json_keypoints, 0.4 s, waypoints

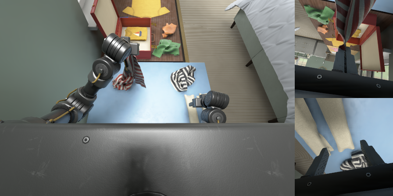R 370 -302 931, 26 0 -96, 0 100 0, 69. L 575 82 1174, 73 -10 -68, 11 99 -2, 2. Base. Head 0 66. Camera 110 0 1618, 41 0 -91, 0 -100 0
{"right": {"points": [338.2, -301.6, 1047.1, 369.6, -346.3, 931.2, 369.8, -256.8, 931.3]}, "left": {"points": [488.2, 93.1, 1255.4, 576.6, 92.2, 1173.5, 574.2, 70.8, 1174.0]}, "base": [0.0, 0.0, 0.000], "head": [-0.002, 1.153]}

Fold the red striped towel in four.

{"right": {"points": [338.2, -301.8, 1047.0, 369.6, -346.6, 931.2, 369.8, -257.1, 931.3]}, "left": {"points": [462.7, 95.9, 1325.0, 560.9, 79.7, 1257.1, 555.9, 60.3, 1257.5]}, "base": [-0.1, 0.0, 0.001]}
